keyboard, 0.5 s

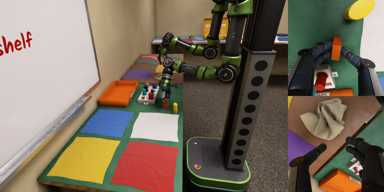R 141 462 1505, 1 100 0, 55 -1 -84, 43, tips 0 -30 145, 12 30 147, -12 30 147. L 111 561 1010, 0 100 0, -47 0 -88, 13, tips 0 16 145, 12 -14 147, -12 -15 146. Base. Camera 614, -3 46 89, 100 6 0

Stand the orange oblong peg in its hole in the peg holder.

L> a5 r30 w1 e2 x13
